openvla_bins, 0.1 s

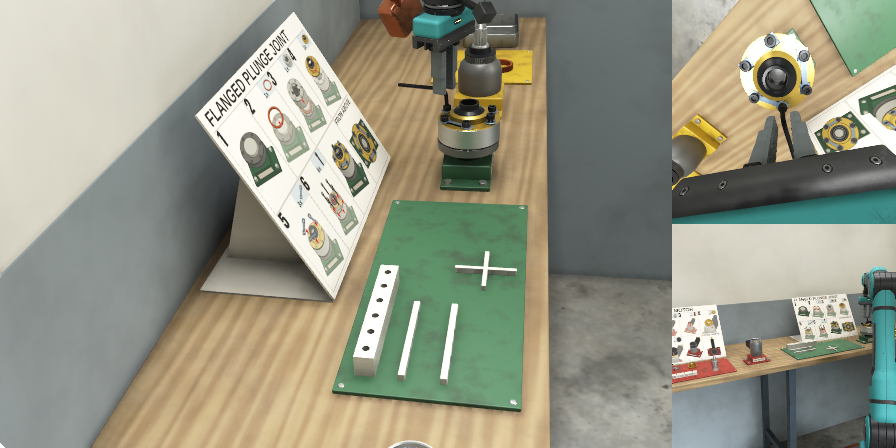R 176 -227 1278, 7 85 52, -62 44 -65, 18. Camera 1427, -8 -85 -51

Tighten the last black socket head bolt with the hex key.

128 128 128 128 128 128 42
